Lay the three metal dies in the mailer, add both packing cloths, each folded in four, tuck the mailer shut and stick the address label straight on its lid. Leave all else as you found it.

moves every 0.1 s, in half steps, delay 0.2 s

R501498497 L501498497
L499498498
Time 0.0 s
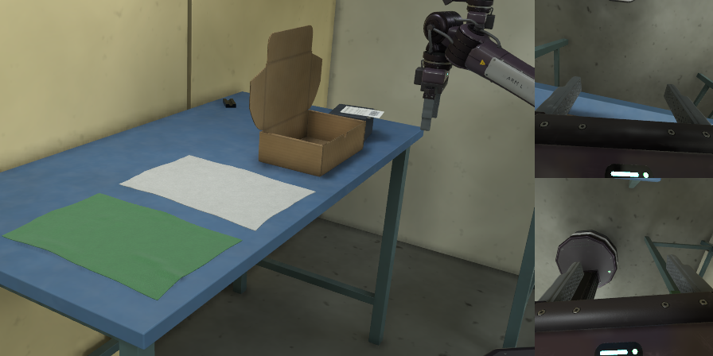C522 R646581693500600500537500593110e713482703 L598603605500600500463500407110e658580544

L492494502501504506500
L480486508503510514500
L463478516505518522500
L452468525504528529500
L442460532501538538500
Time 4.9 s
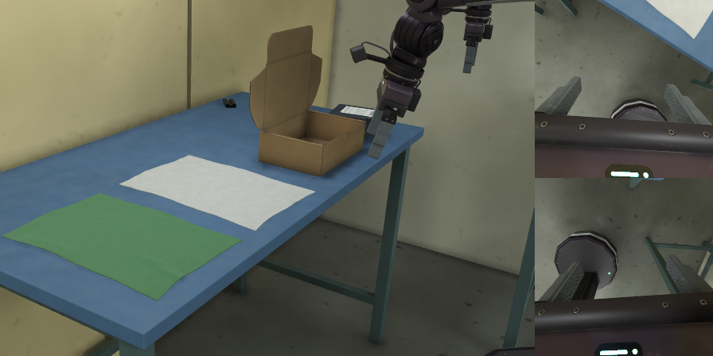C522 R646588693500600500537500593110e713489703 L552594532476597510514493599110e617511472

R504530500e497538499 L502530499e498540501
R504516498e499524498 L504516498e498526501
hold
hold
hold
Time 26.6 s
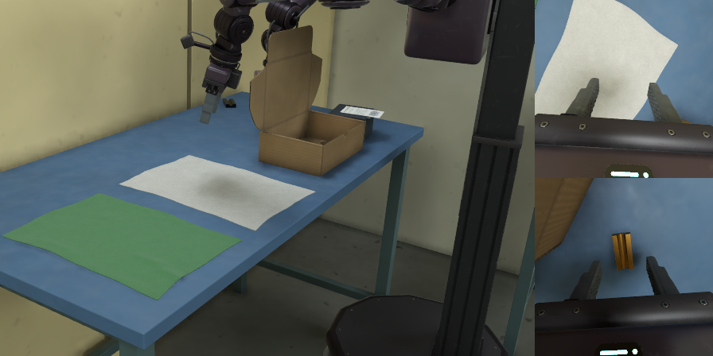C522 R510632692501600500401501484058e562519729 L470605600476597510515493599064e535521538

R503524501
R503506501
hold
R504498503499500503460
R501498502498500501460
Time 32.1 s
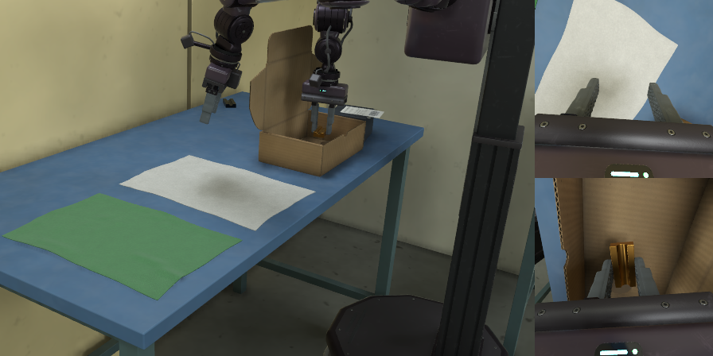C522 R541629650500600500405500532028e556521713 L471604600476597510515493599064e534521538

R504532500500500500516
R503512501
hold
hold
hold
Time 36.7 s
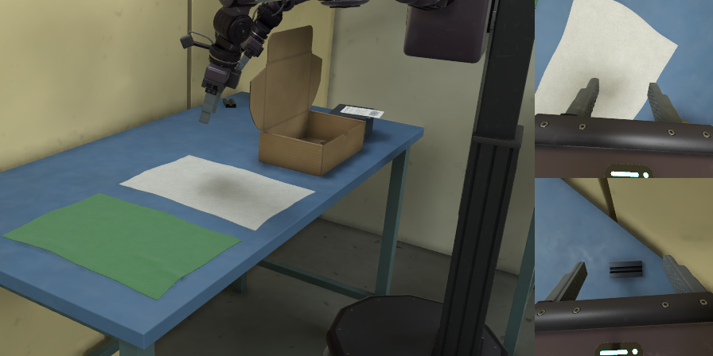C522 R476614766445583487478501598100e584528757 L470605600476597510515493599064e535521538

hold
hold
hold
hold
R504500498
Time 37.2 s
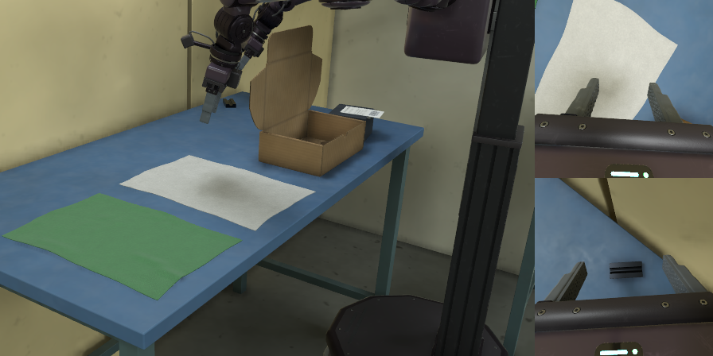C522 R476614766445583487478500598100e585529757 L471604600476597510515493599064e535522538

hold
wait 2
R502540499
R502582499501500497500
R502596499
R502582499
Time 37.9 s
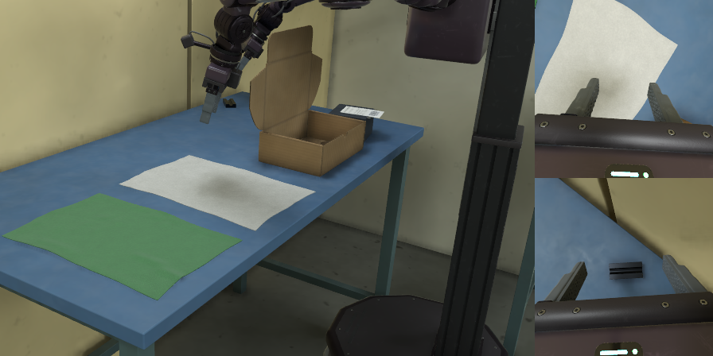C522 R476617766445583487478500598100e584531756 L471604600476596510515493599064e535522538

R506566499
R505548497
R504524498501500502500
hold
hold
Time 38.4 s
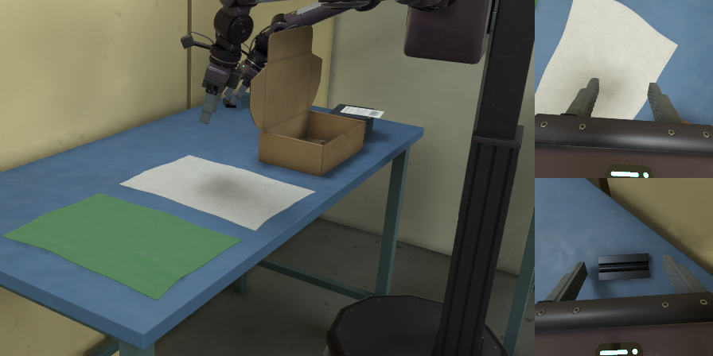C522 R476639766446583487478500598100e577545747 L471604600476597510515493599064e535522538

R505498502500500500460
R504498500500500500460
R506498499500500500460
R505496497500500500460
R504496500500500500460
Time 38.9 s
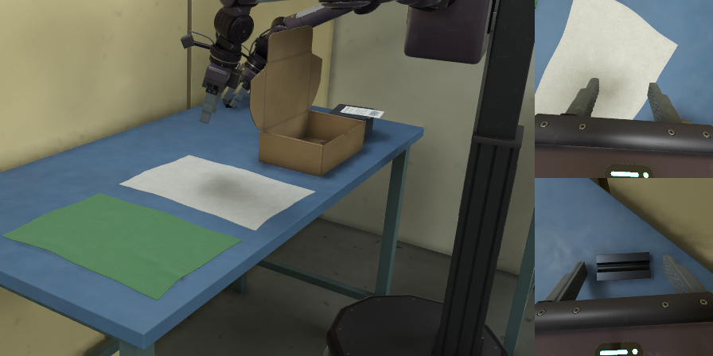C522 R476640766446583488478500597100e577546746 L471604600476597510515493599064e535522538

R504498500500500500460
R504498500500500500490
R506498499500500500490
R506498499500500500490
hold
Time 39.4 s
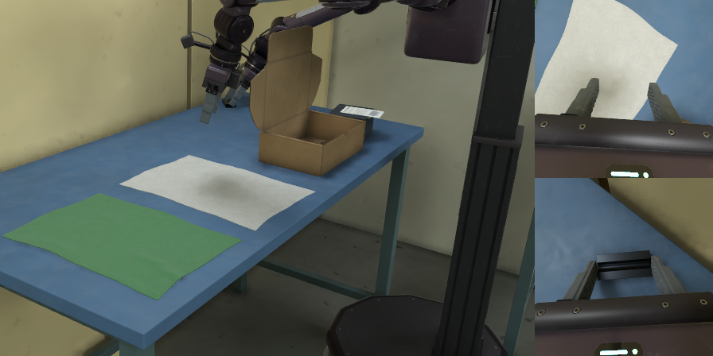C522 R476640766446583488478500597070e576546745 L471604600476597510515493599064e535522538

hold
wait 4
R509496500
hold
hold
hold
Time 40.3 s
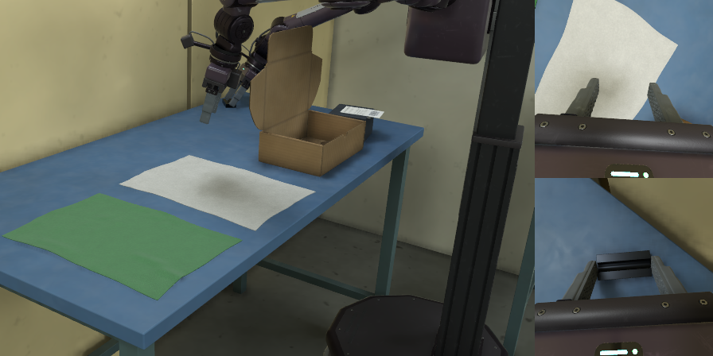C522 R476640766446583488478500597070e577546746 L471604600476597510515493599064e535522538

R504474498
R504450498
R504422500e515448530
R505404497e520440530
R510396497e522438529
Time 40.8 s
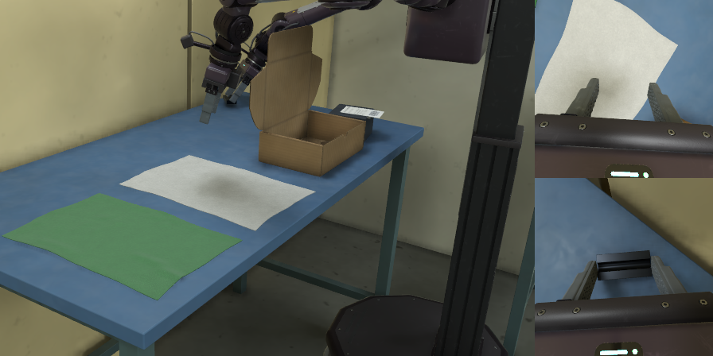C522 R476635766446584488478500597070e579542749 L470605600476597510515493599064e535522538

R520406490e528444528
R543434478498496501500e547456534
R567464464498492501500
R587486455500490500500
R597494448500490500500
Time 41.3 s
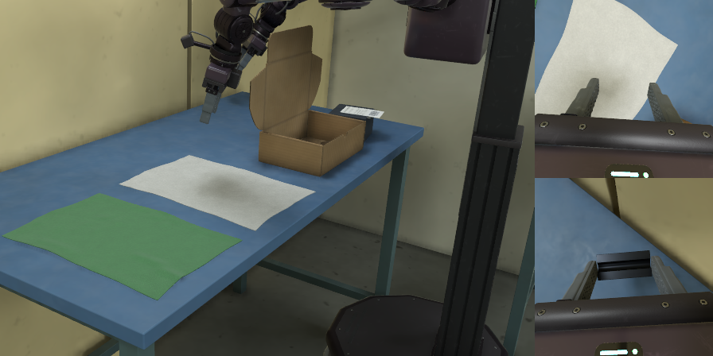C522 R481612763446583487477500597070e589526760 L471604600476597511515493599064e535522538

R601500446498490501500
R598498445498490501500e577494523
R598500445500490500500e573494516
R598500445500490500500e573500512
R598500445500490500500e573504507
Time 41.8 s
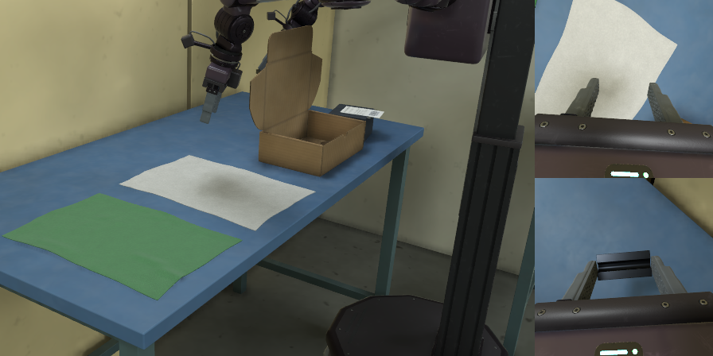C522 R506610750447583483468500595070e613523770 L471604600476597510515493599064e535522538

R596500446499490498500e569504503
R594502447500490496500e563504499
R590500447503490492500e549504495
R586500449509490482500e519496497
R583502451513492473500
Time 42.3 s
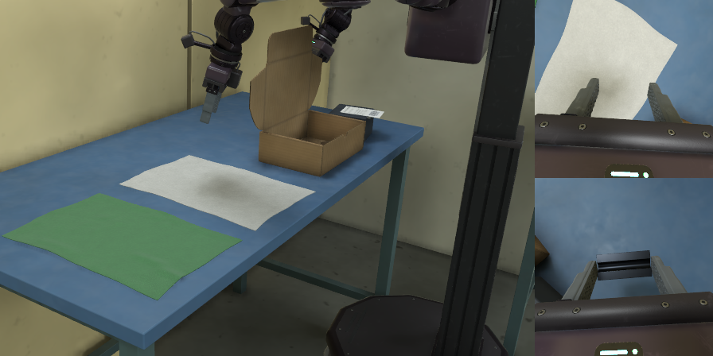C522 R532611735450584478460500592070e634524772 L471604600476597510515493599064e535522538

R579500453518492469500
R576500455518492466500
R574498455518492466500
R568496454517492467500e410472495
R555496449517494467500e381466482
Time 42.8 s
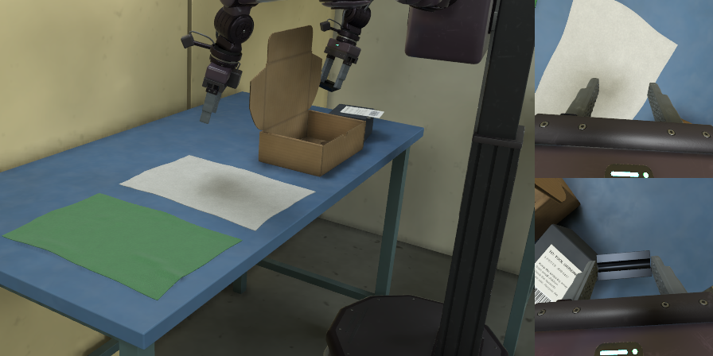C522 R553611723470594485453499588070e631522772 L471604600476597510515493599064e534522538

R538498442517494471500
R513498428505492488500
R488498416490490507500
R468498411484490517500
R453498407485490519500e439508473
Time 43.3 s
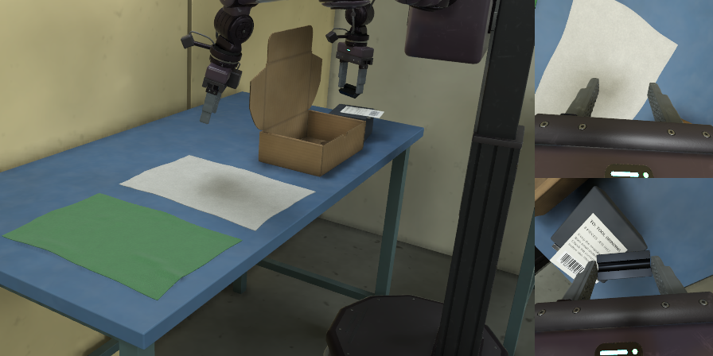C522 R566611706497600498446500584070e604516767 L470605600476597510515493599064e534522538

R444498403485490519500e433510465
R440498400485490519500e435514461
R440496400485490519500e439522459
R440496400483490520500e446524460
R443496401483490520500e451524458
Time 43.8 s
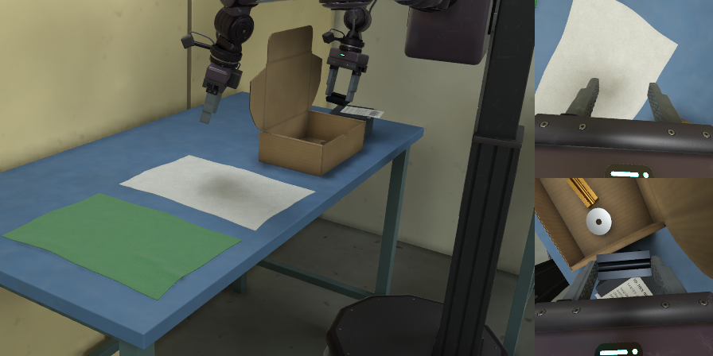C522 R553611680482597484438502579070e587519758 L471605600476597510515493599064e535522538

R444496403483490520500e452526455 Le495502503
R442494404483490520500
R443498406485492519500
R451512422488492515500e468530456
R465534440489494514500e479536468
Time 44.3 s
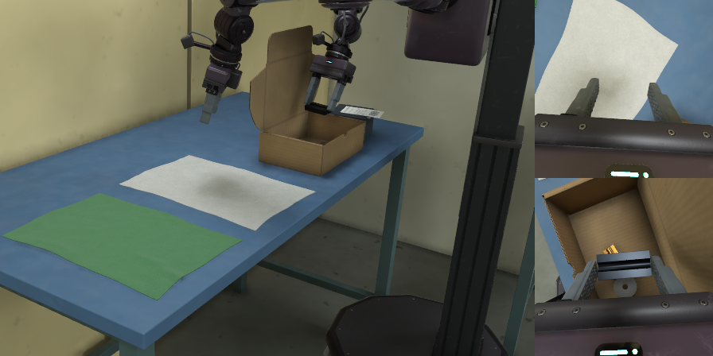C522 R537611653469589467430502572070e573526746 L471605600476597510515493599064e535522538

R481562467e490546480
R495584491e498554483
R499590503e503552487
R501586506e504548487
R503562505e503534489
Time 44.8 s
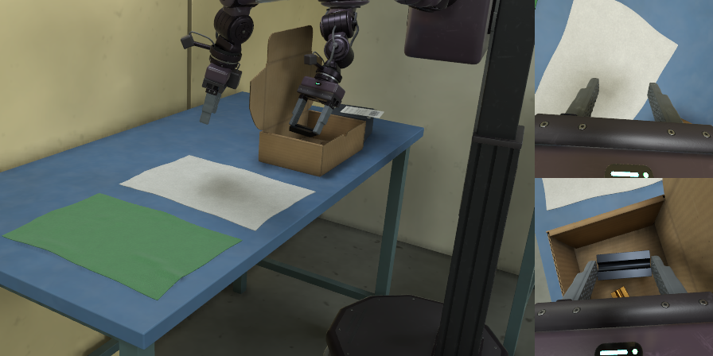C522 R529624639462583460427500569070e567538737 L471605600476597510515493599064e534521538

R502536504500500500516e502518495
R502516504
hold
hold
hold
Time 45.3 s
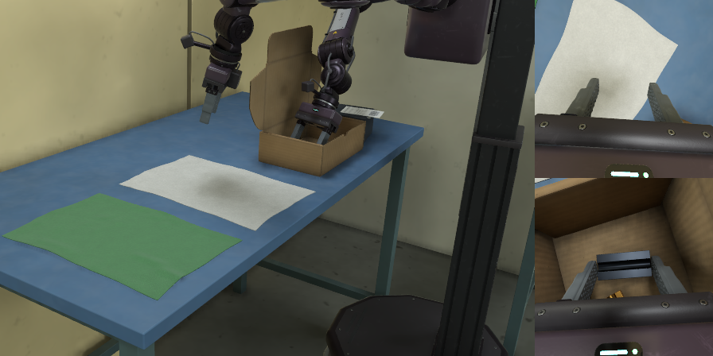C522 R529638639462583460428501569070e568545734 L471604600476597511515493599064e535521538

hold
hold
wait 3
R499498503
hold
hold
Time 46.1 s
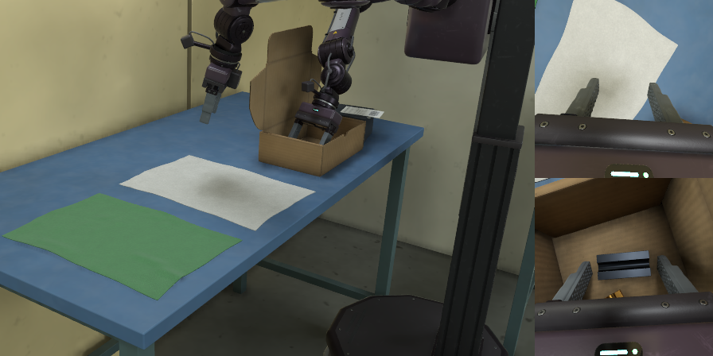C522 R529638639462583460428501569086e568545735 L471604600476597510515493599064e534521538

hold
R503454501505494497500
R505410502510488493478e484440499
R510402506516482487500e477422489
R524414512520478483500e477422482
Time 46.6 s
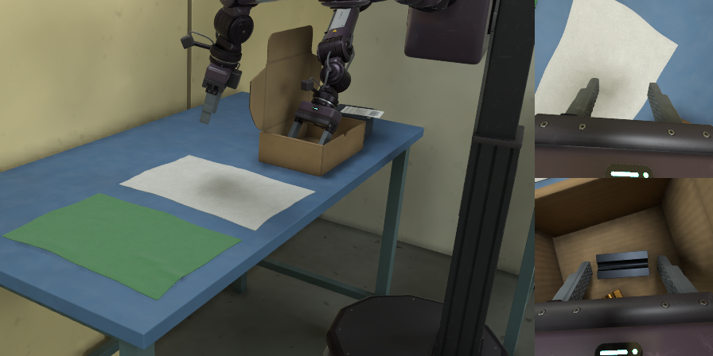C522 R529638640463584460427501569086e567543735 L471605600476597510515493599064e534521538

R548436527523476484500
R570458541527476486500
R586474550528476488500
R593478554525476487500
R591480555525476487500e502458499
